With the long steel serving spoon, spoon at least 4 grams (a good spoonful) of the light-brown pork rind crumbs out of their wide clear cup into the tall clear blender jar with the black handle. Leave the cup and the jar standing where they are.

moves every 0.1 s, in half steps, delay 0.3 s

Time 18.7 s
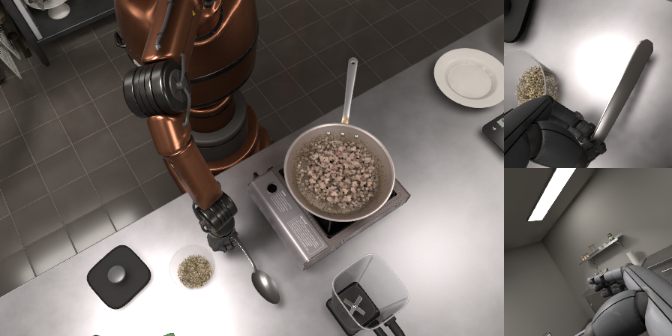C563 R318696420559496419421477444081t513490603i518589604m503590605r489590602e345647503 L480784344556579525569439538000t514467603i517457605m505458604r490459602e449668375

L487462509519512474500
L476466516518518478500
L468468519518524482500
L464470522518526486500e436504536
L461472524518528486500e436510538
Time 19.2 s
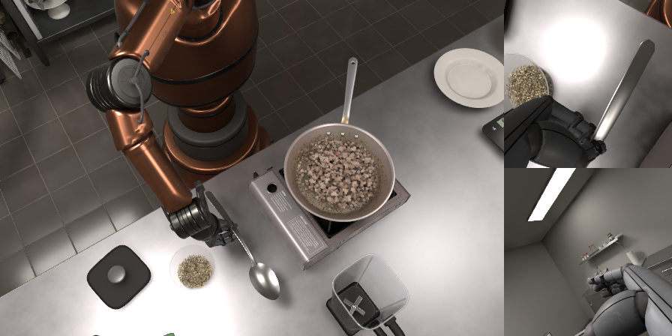C563 R317696420559496419421477444081t513490603i518589604m503590605r489590602e345647503 L480772346574558534553418523000t514467603i517457605m505458604r490459602e431672380

L460474522517530488500e440508540
L460472522517530488500m499508495r501506496e444508541
L459472524517528488500t502472485e445510543
L459472524517528488500e447510547
L459474524517528488500m502506497r500504498e449516551
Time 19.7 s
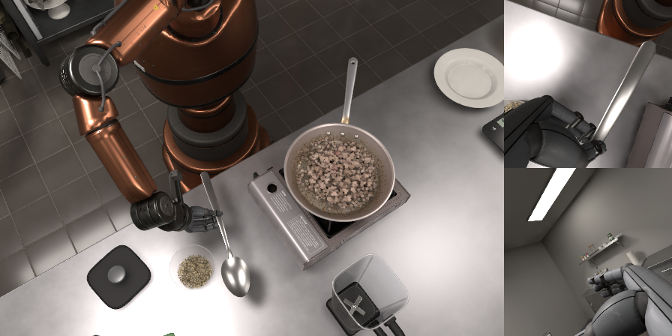C563 R317696420559496419421477444081t513490603i518589604m503590605r489590602e345648503 L470764351588542521543410496000t514467603i517457605m505458604r490459602e415673389

L461474526519528488500e450518555
L461472524519528488500e454516558
L461472524517530488500e456512562
L461472524517530488500e462506556
L461472524517528488500e466508557
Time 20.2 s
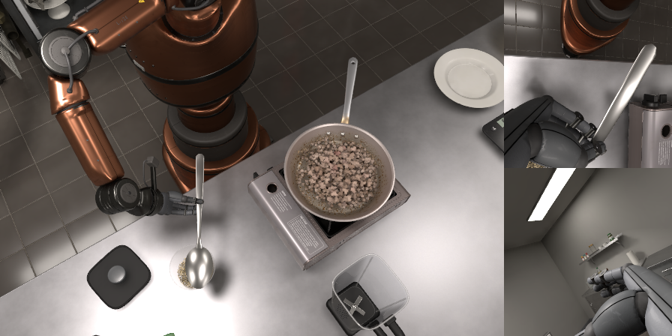C563 R317696420559496419421477444081t513490603i518589604m503590605r489590602e345648503 L459756357596529502528409471000t513467603i517458605m502458603r490459601e400676403

L461472524517528488500e468514559
L463472524517528488500e469512563
L466474523517526490500m502507496r501506497e476508556
L468474521515524489500e480510554
L474478517513520491500e485506545
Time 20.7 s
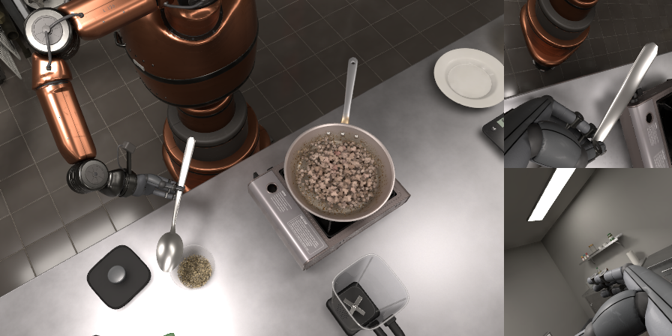C563 R317696420559496419421477444081t513490603i518589604m503590605r489590602e345647503 L449748362596520480507414450000t513467603i517458605m502458603r489459602e390679419

L480486514509516493500
L489492509504510496500
L496496504
hold
hold
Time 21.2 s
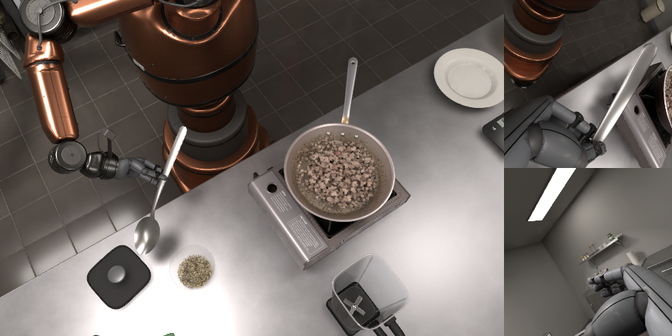C563 R317696421559496419421477444081t513490603i518589604m503590605r489590602e345647502 L441742367591516462489421440000t513467603i517458605m503458603r489460601e385681432

L513478489506498497500
L526458479513496493500e509494469
L539446468519496492500e512504463
L546444462523496490500e517512453
L550452459525494488500t501472485e524518444
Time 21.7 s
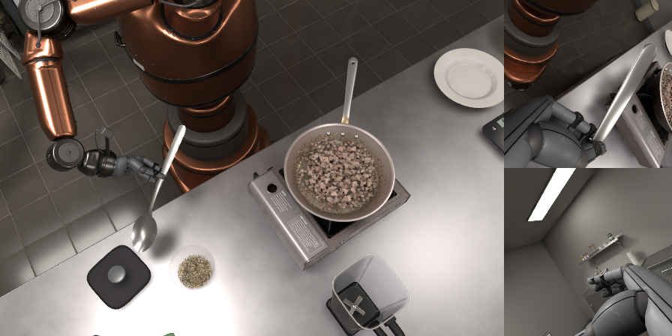C563 R317696421559496419421477444081t513490603i518589604m503590605r489590602e345647502 L441740366591515462487423438000t513467603i517458605m503458603r489460601e385680432

L551460455525494487500e530526439
L555482453528494485500e541542432
L553500455527494487500e547542432
L551516457525494488500e552550439
L546530460525496488500e558558442
